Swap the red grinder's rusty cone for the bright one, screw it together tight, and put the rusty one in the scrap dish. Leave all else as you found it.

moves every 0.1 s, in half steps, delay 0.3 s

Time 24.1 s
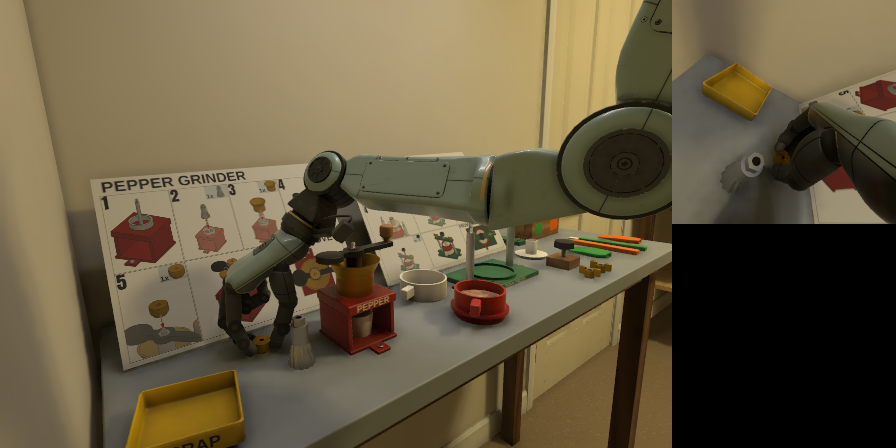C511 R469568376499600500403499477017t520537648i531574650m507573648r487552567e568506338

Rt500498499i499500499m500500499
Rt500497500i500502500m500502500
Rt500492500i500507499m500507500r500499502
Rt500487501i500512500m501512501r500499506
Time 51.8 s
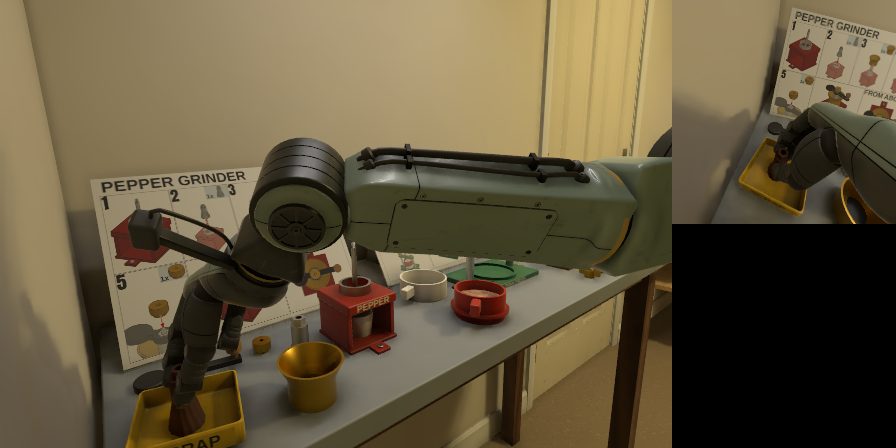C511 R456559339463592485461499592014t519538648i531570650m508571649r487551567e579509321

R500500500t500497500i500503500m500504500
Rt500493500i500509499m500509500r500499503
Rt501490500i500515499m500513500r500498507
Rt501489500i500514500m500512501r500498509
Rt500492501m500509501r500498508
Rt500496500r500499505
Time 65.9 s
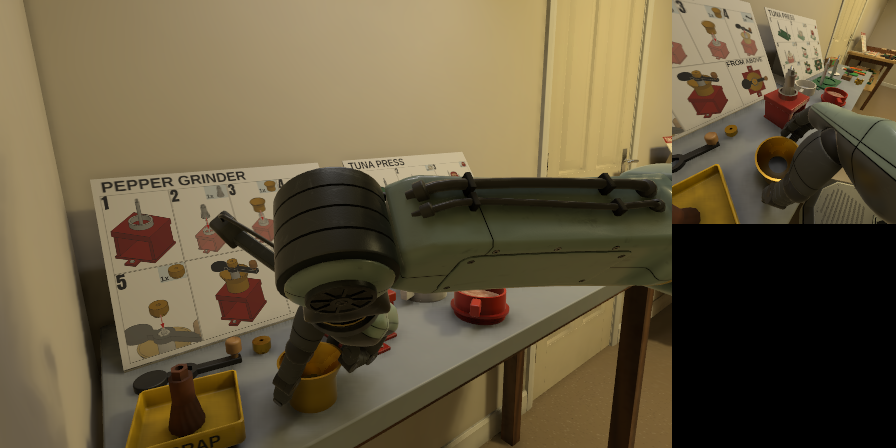C511 R491561348462588527557499582088t519503649i531612651m508609650r487548580e583510320

Rt500504500m500495500
Rt500504500i500497500m500495500
Rt500504500m500495500
Rt500504500m500494500
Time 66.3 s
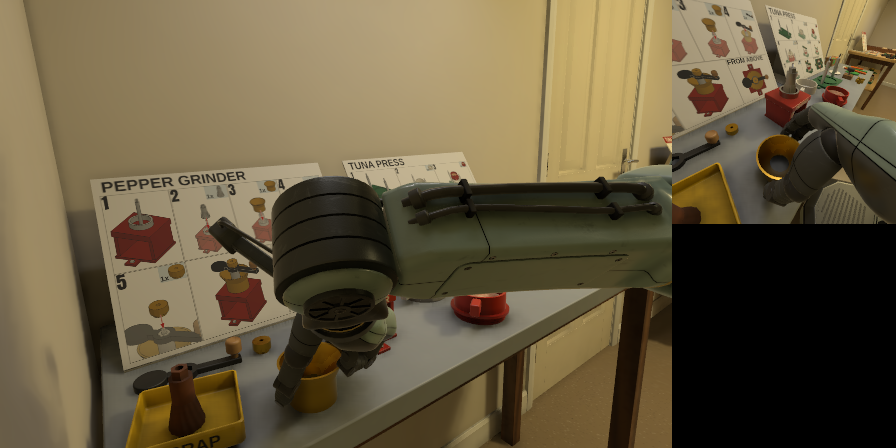C511 R491563348461588527557500582077t519508649i531608650m508602650r487548580e583510320

Ri500497500m500494500
Rt500504500m500494500
Rt500504500i500497500m500494500
Ri500497500m500494500
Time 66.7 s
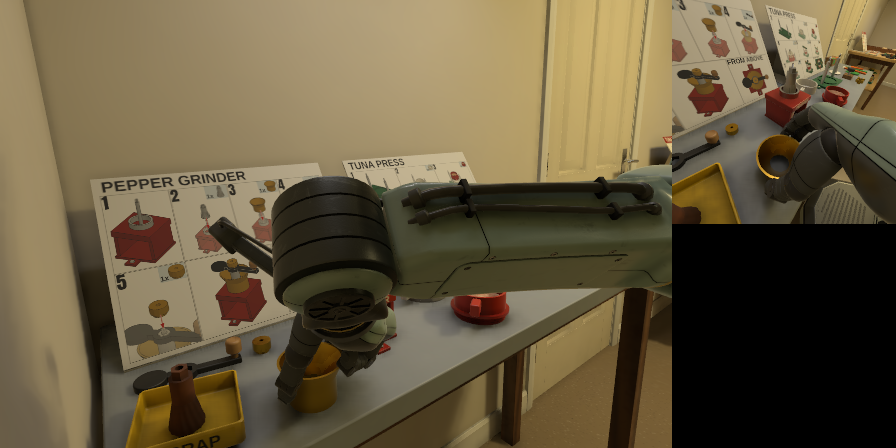C511 R491563348461588527557500582068t519513649i531605650m508596650r487548580e583510320

Rt500499500m500499500
Ri500497500m500500499
Ri500497500
Ri500497500
Ri500496500
Ri500501500
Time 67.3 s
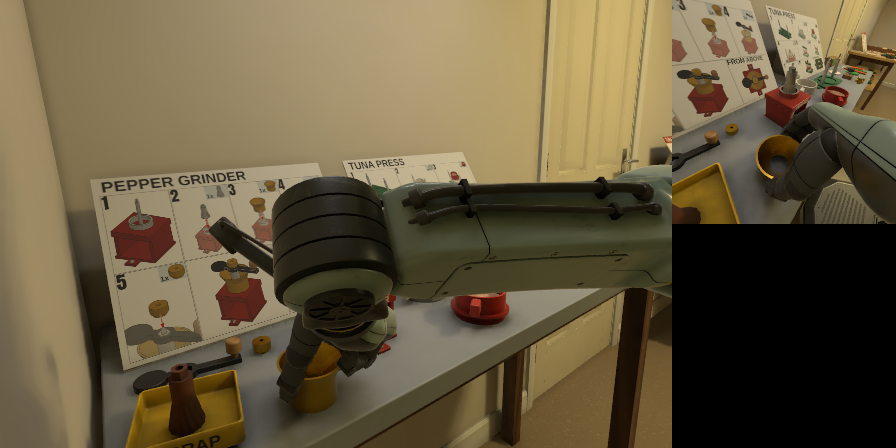C511 R491563348461588527557499582063t519514649i530600650m508592650r487548580e583510320

Rt501507499i500498499m500497499r500500499
Rt501514498i500495499m500493498r500500496
Rt501519498i500492499m500491498
Rm500491498r500500496
Rt501517498i499491499m500489498r500500497
Ri499490499r500500497
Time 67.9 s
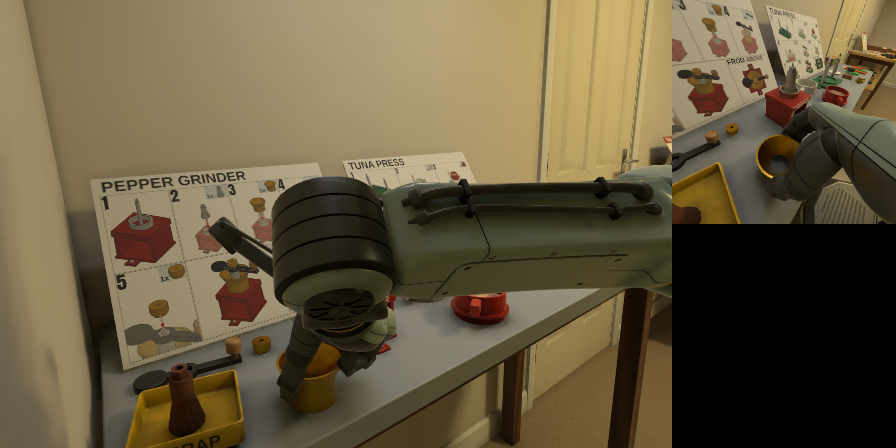C511 R490563348461588527557500582058t520517648i530597650m508591649r487548578e583510320

Rr500500497
Rr500501497
R500490500
R500476500r500501497
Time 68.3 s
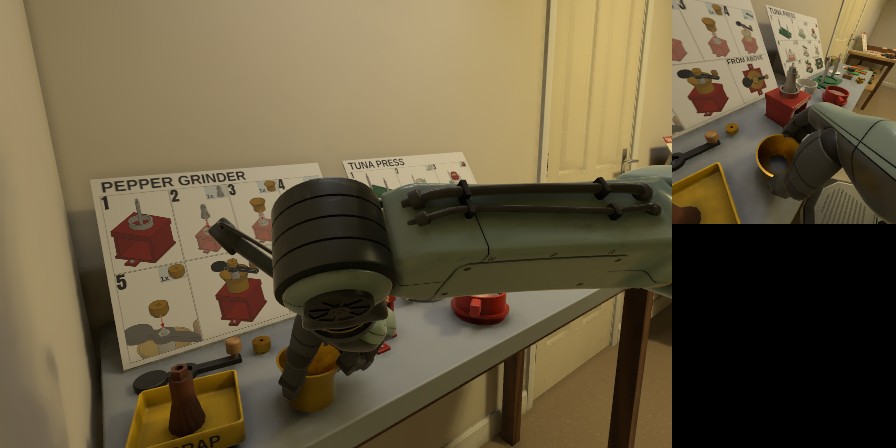C511 R490563348461588527557500582054t519519648i530596649m508589649r487548574e583510320

R503456503
R506434508500496500500r499501497
R510418521500492500500
R516410535500492500500
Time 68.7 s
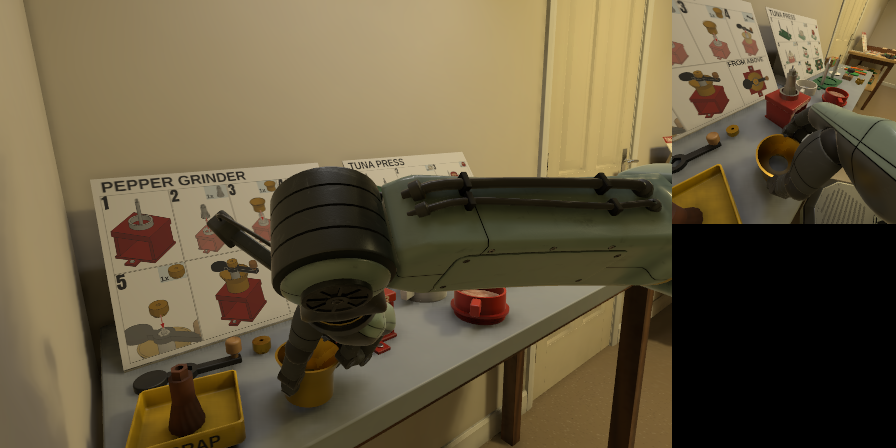C511 R490561348461588527557500582054t519519648i530596649m508588650r487549570e583510320

R522410549500492500500r500501499
R526416562501492501500
R531426572503492500500
R535434579503492500500
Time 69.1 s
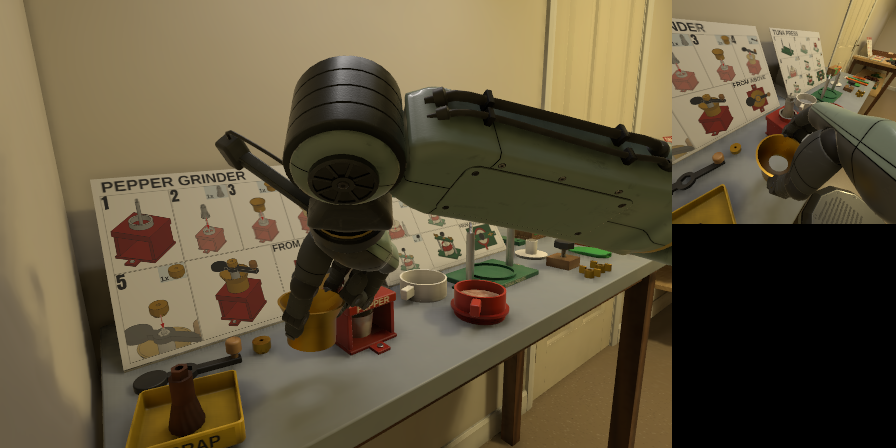C511 R493544352460588525553500585054t519519648i530596649m508588650r486550568e586510321

R536444583503492500500
R536458586503492500500
R532476573503494500500
R522498549
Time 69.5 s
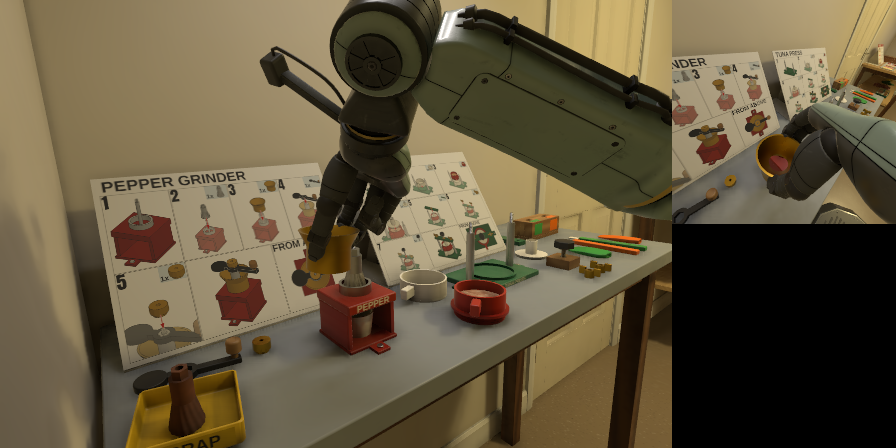C511 R499527368459588521547500588054t519519648i530596649m508588650r486551567e591510321

R512510525503500500500
R503508508
hold
hold
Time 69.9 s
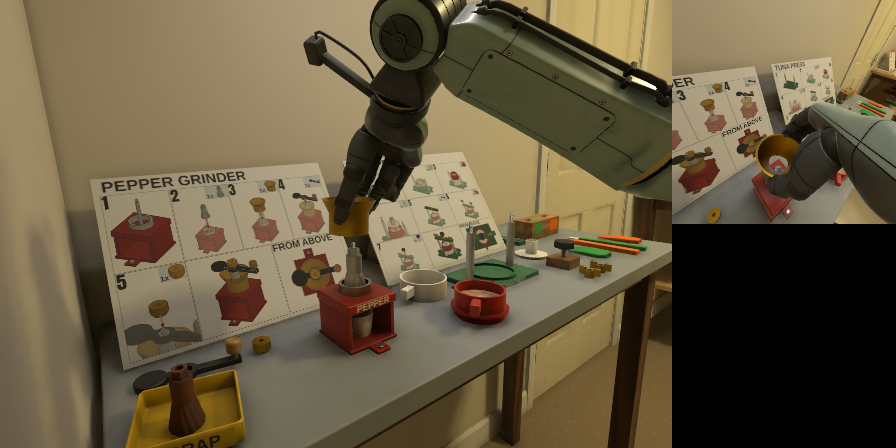C511 R506521383458589520542500591054t519519648i530596649m508588650r486551567e594510320

hold
R501512499503500494500
R503524500506500489500
R500532500503500491500
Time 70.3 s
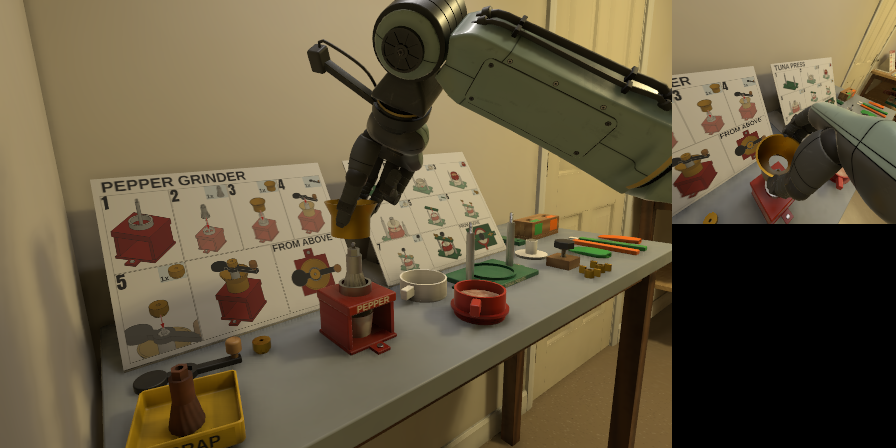C511 R506522384458588520542499591054t519519648i530596649m508588650r486551567e595510320

R497536500
R499536501496500493500
R497536503494500486500
R492536503493500485500
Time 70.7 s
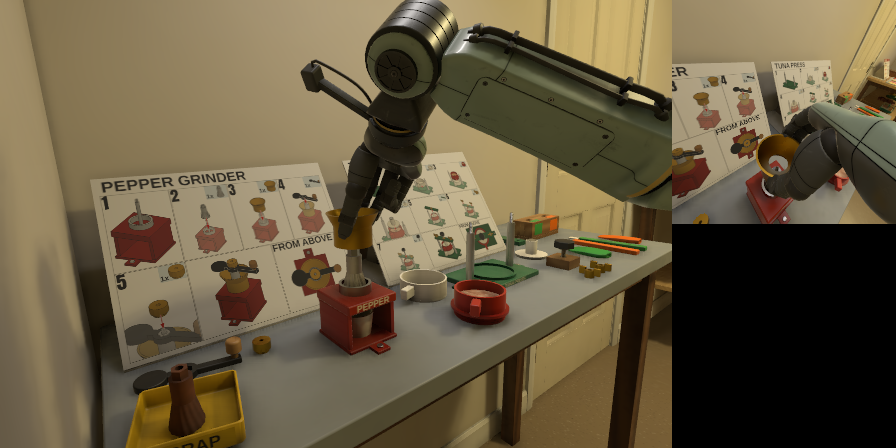C511 R506527384463590522542495591054t519519648i530596649m508588650r486551567e595510320

R490536504493500485500
R493526504496500490500
R499514501
R501506499
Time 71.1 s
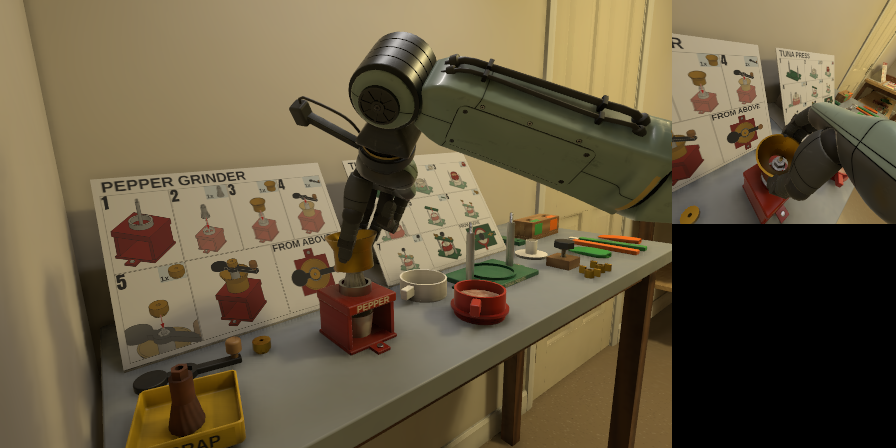C511 R506536385471594519542495591054t519519648i530596649m508588650r486551567e592510321

R506504497
R506502497
R506502497
R506504497503500506500
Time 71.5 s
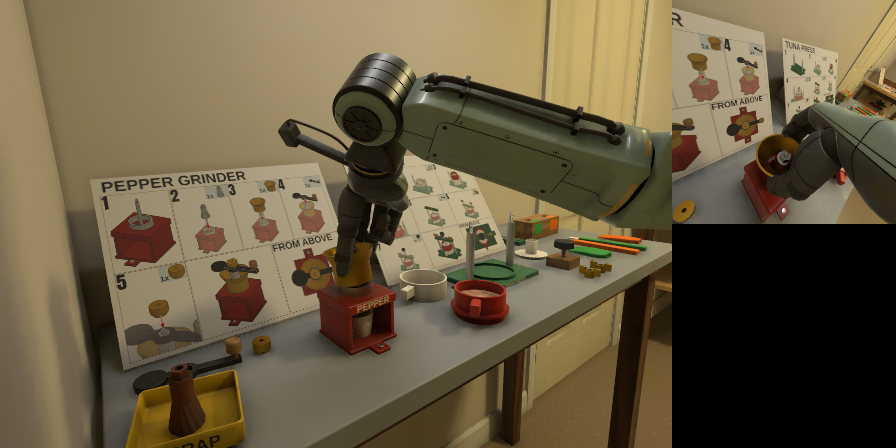C511 R505540385475595517541495591054t519519648i530596649m508588650r486551567e590510322

R508506497506500514500
R508506497507500518500
R507508496507500515500
R503508497504500510500
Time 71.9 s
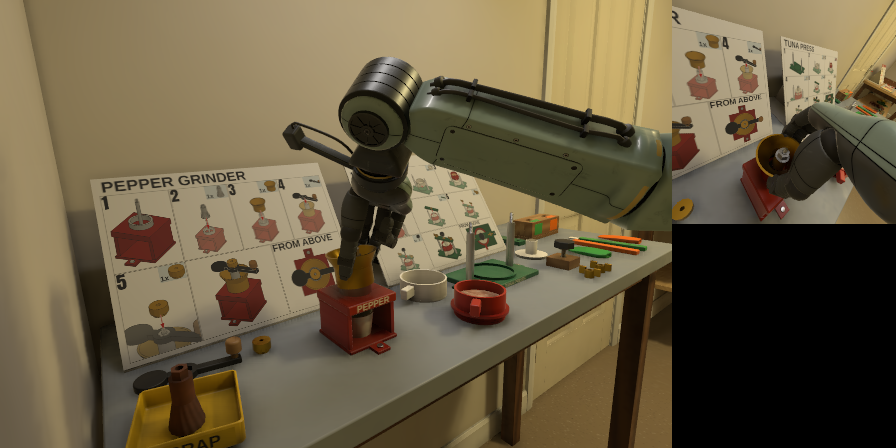C511 R506542385473595518542495591054t519519648i530596649m508588650r486551567e593510321

R500508500
R499506501
R500504500
hold
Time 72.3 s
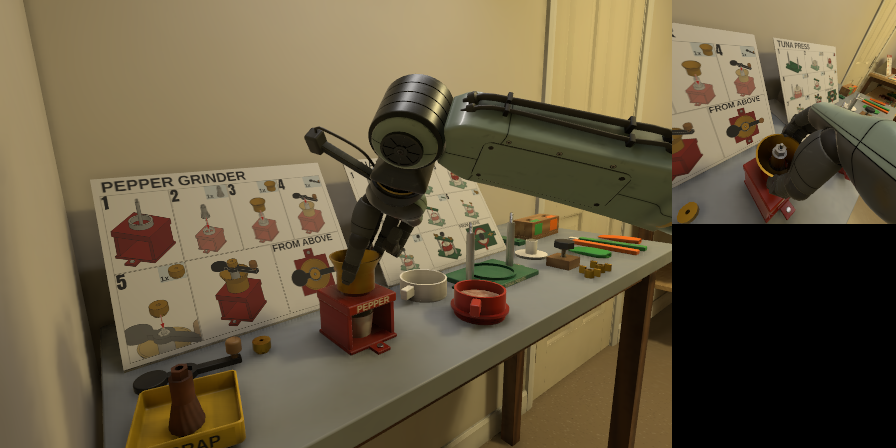C511 R507543384463590522542495591054t519519648i530596649m508588650r486551567e600510319

R501500499
hold
hold
R500500500t502513499i500494500m499493498
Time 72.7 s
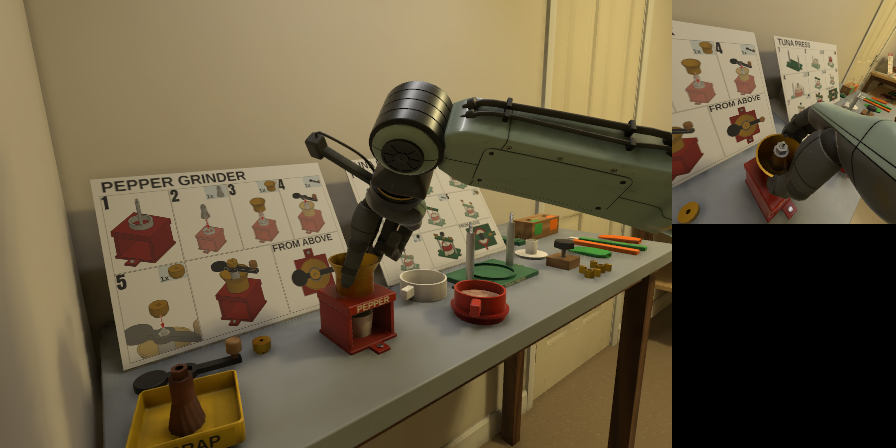C511 R507544384463590522542495591054t519519648i530596649m508588650r486551567e600510319

Rt501504500i500498500m500497500
Rt500499500i500501500m500501500
hold
Ri500501500m500501500
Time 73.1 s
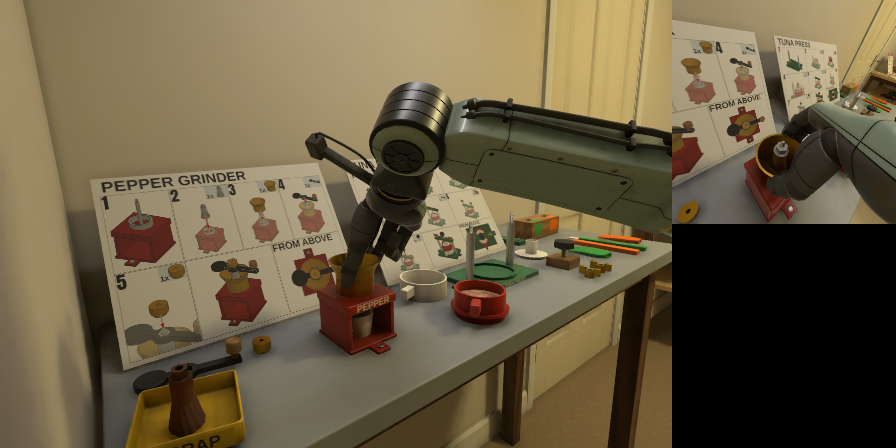C511 R507545384463590522542495591054t519519648i531596650m508588650r486551567e600510319

Rt500499500m500501500
Rt500498500i500503500m500503500
Rt500493500i500506500m500510500r500499504
Rt500490500i500509500m500514500r500499506
Rt500489500i500511500m500515500r500499506
Rt500489500i500511500m500513500r500499507
Rr500499506
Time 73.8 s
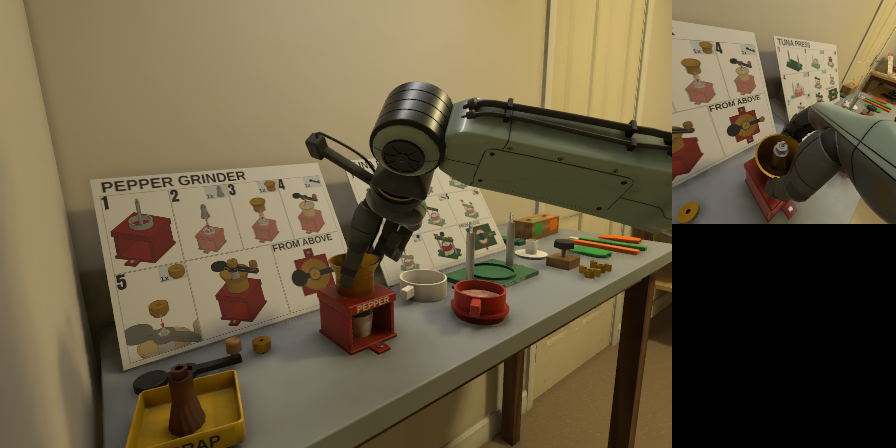C511 R507545384463590522542495591067t519513649i531601650m508596650r486551569e600510319

Ri500503500r500499505
Ri500499500r500499503
Ri500498500
hold
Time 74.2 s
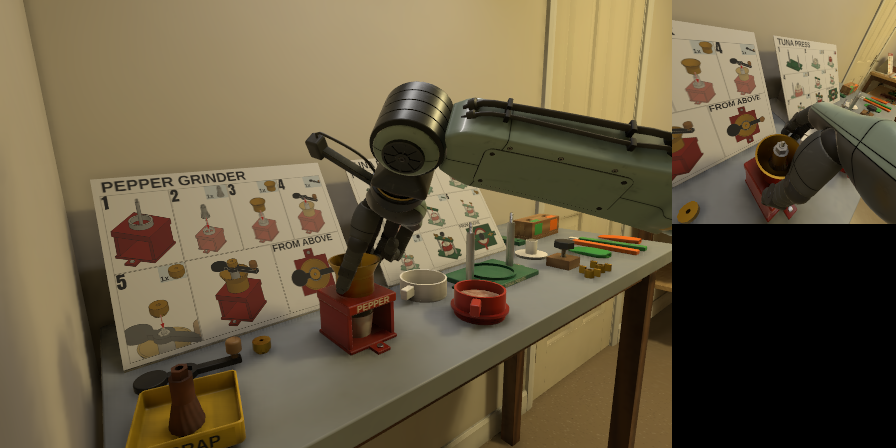C511 R507545384463590522542495591091t519502649i531613650m508610650r486549576e600510319

hold
R508478494t501504500i500496500m500497500
R514454489500496500500t501508500i500492500m500493500
R498442487500482500500t500511500i500490500m500490500
R474442489499470501500t500511500i500489500m500489500
R448458491497464503500t500511500i500489500m500489500
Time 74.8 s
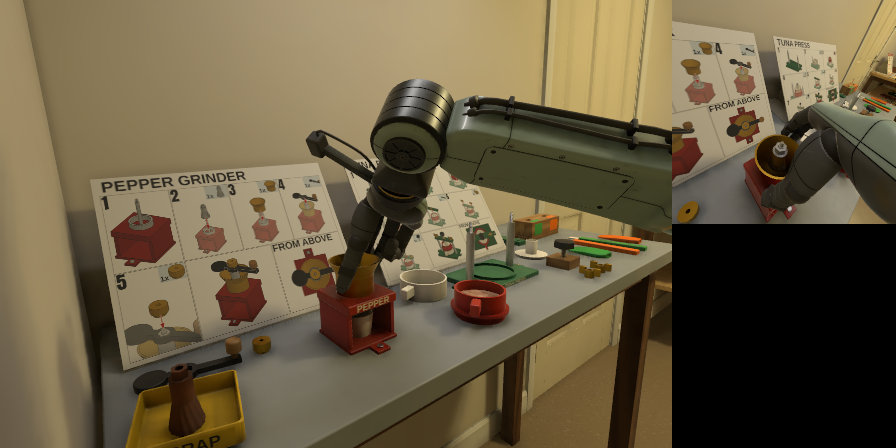C511 R507544384463590522542495591092t519500649i531612650m508611650r486548579e601510319

R428478491497464503500t500511500i500489500m500489500
R419500491499464501500t500510500i500489500m500489500
R419516491499462501500t500509500i500495500m500495500
R425530488499462504500t500502500i500496500m500495500
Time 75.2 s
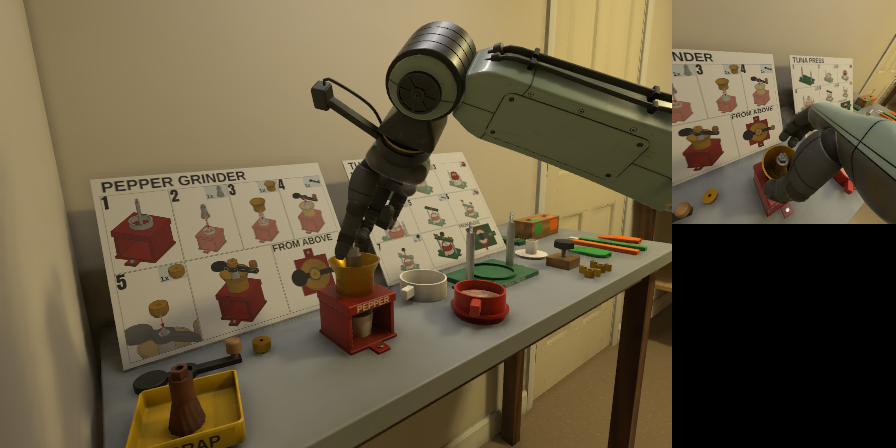C511 R502531381458590513523497597065t520514649i531598650m508598650r486548579e600510319

R431540488497462506500t500502500m500498500
R436550488496464504500t500499500i500499500
R440556487497464503500t500507499i500496500m500496499r500500498
R447564485499464504500t500502500i500499500m500499500r500500501
